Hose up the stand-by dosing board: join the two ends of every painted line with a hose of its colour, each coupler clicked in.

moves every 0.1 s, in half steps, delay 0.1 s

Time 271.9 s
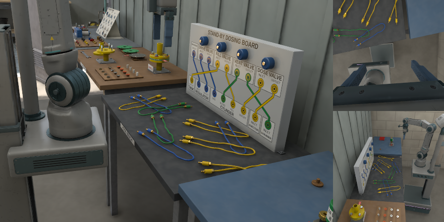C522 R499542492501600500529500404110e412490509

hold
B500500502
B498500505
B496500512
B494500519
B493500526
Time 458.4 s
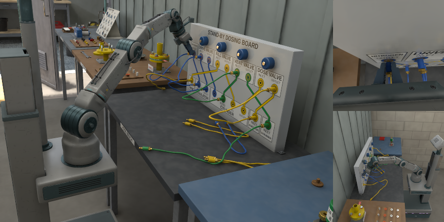C522 R538588685553581525543500410013e462572602

R505500503502500498510
R500502500501500496508
R475506488503500493500
R453504478504502491500
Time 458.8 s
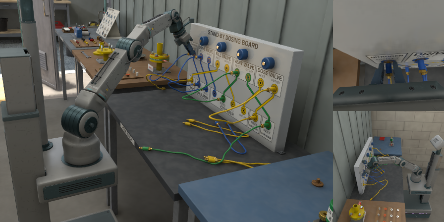C522 R538589685554580525543500410021e461571601

R444506474504502491500
R467512486503502495500
R487512496
R502506500
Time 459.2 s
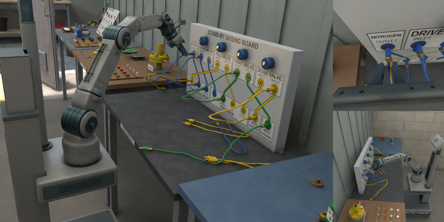C522 R530590682559576527542500409021e451557591

R502502498
hold
R502500498500500500479
hold
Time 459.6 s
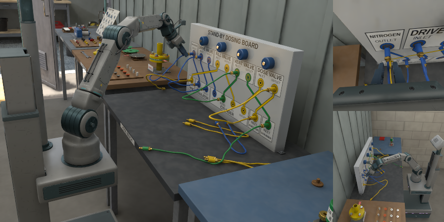C522 R530591682558577527542500409015e450557591

hold
hold
R504500501
R513498506502500498500
R525498512501500496500
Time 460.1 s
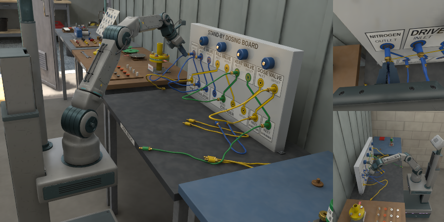C522 R530591682558577527542500409005e451557591

R535500516502500491500
R542502517504500491500
R543504514
R532504508503500495500
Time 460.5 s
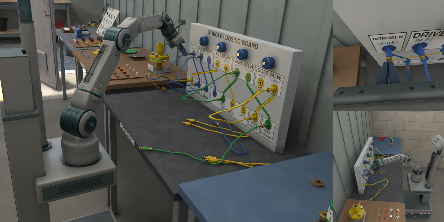C522 R531590683560576527541500409005e451559593

R510504498502500500500
R496504491500500502500
hold
R500500500
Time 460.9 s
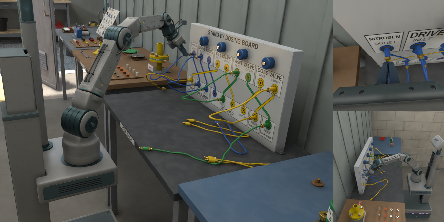C522 R531591682559576527541501409005e451557592

R502500502498500500500
R500500502
hold
R498500502
